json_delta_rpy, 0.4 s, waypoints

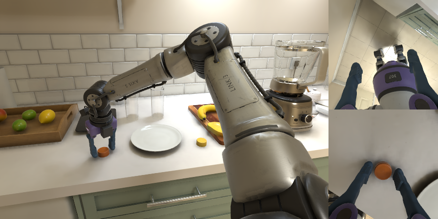R 558 -401 24, 20 -6 -98, -26 -96 0, 47. L 445 -3 259, 0 0 -100, 0 -100 0, 100. Camera 91 -77 394, 51 -77 -39, -83 -55 0

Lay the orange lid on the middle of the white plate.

{"right": {"position": {"x": -0.2, "y": 0.1, "z": 6.9}, "rotation": {"roll": 0.0, "pitch": -0.1, "yaw": 0.0}, "grip": 0.28}}
